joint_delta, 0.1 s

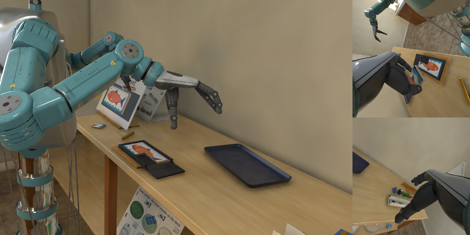R joints -21 61 39 134 36 -71 35, 411 -480 333, 36 -22 -91, 89 -21 40, 96, tips 15 -12 123, 21 106 124, 4 106 125. L joints 28 50 -16 127 84 -84 -57, 384 203 263, 38 -4 -92, 14 99 1, 32, tips 15 -15 124, 15 -80 125, 7 -45 63. Torso joints 438. Base. Camera 81 -1206 572, 34 89 -29, 94 -34 7

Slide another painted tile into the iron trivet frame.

R500500500502499499501500t500500500i500500500 L498501502500501501499484t500486498i501514499m500500500 B508445499
